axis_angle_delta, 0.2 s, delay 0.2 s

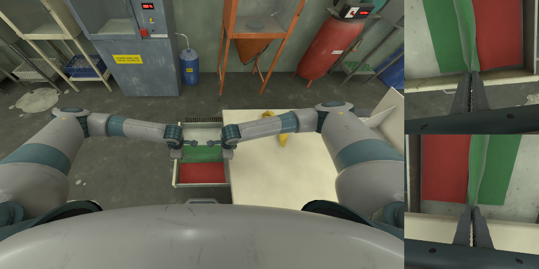R 437 -118 846, 11 0 -99, 99 1 11, 5. L 436 116 846, 10 0 -99, -99 0 -10, 5. Base. Head 0 58. Camera 125 0 1562, 53 0 -85, 0 -100 0

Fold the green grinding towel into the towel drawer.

right position: 0.4 0.0 -0.4; rotation: 0.00 1.00 -0.01 2.5; gripper: 0.5
left position: 0.4 0.0 -0.4; rotation: 0.00 0.98 0.20 2.6; gripper: 0.0
base: 0.0 0.0 0.0
